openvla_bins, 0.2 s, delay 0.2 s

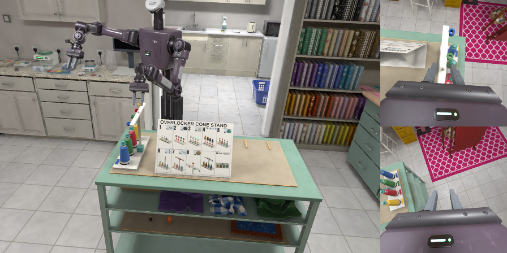R -789 -394 1848, -23 97 -11, -94 -19 27, 30. L -309 -136 1648, -7 99 -8, -100 -7 4, 35. Base. Camera 1808, 4 -89 -46

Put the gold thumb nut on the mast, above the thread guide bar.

130 128 127 128 128 129 70 130 128 128 128 128 128 81 138 107 141
